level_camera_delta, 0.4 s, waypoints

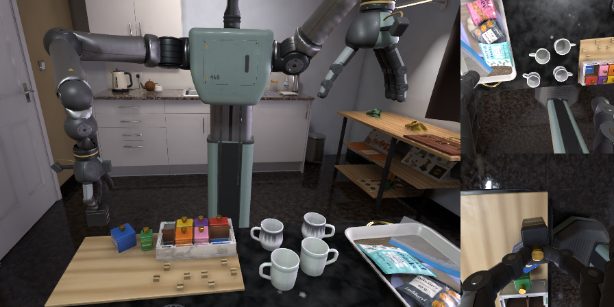R -386 416 669, -2 100 5, -17 -5 98, 11, tips 0 -15 144, 23 86 142, 0 14 146, -23 88 141. L 274 66 559, 0 100 0, -100 0 4, 126, tips 0 76 145, 23 -74 147, 0 -74 147, -23 -74 147. Base. Camera 1322, 1 35 94, 100 -2 0

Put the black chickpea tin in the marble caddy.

R583495487501432500489t500511495i500497502m500483493r500492503 L501501499500500500500 B500500500
